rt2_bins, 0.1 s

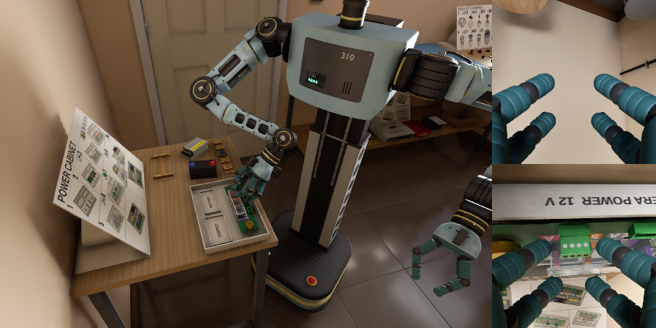R 378 -121 52, 62 -30 -72, 50 86 8, 35, tips 18 -25 130, 19 25 131, -19 18 130, -19 -18 131. L 423 411 151, 76 -13 -64, 17 98 0, 30, tips 19 23 131, 19 -23 131, -19 -24 131, -19 23 131. Base. Camera 920 290 733, -62 -45 -64, -60 80 2

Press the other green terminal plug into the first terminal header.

0 128 128 128 128 128 128 183 128 129 128 128 127 128 128 129 128 128 128 128 128 128 128 128 128 128 186 128 128 128 128 128 128 128 128 128 128 128 128 128 128 128
